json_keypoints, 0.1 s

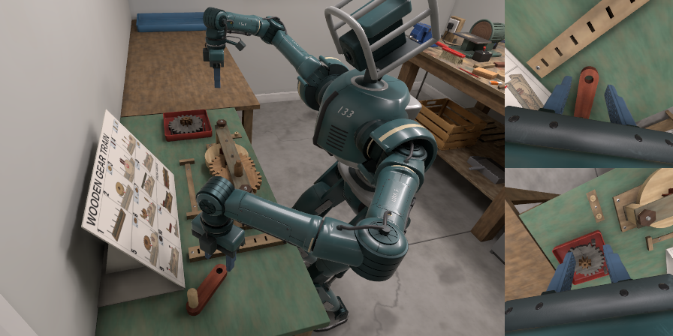R 401 -348 221, 0 0 -100, 15 99 0, 44. L 507 278 59, -1 0 -100, -68 73 0, 52. Base. Camera 569 712 694, -22 -74 -63, -97 25 4
{"right": {"points": [400.9, -347.6, 340.7, 395.8, -378.9, 220.6, 405.5, -316.1, 220.7]}, "left": {"points": [508.5, 278.9, 179.5, 483.0, 304.8, 59.6, 531.8, 252.2, 59.3]}, "base": [0.0, 0.0, 0.000]}

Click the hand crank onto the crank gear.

{"right": {"points": [400.7, -347.2, 340.5, 395.5, -378.6, 220.5, 405.3, -315.8, 220.5]}, "left": {"points": [510.8, 284.7, 174.5, 485.5, 310.2, 54.5, 536.1, 259.3, 54.5]}, "base": [0.0, -0.1, 0.000]}
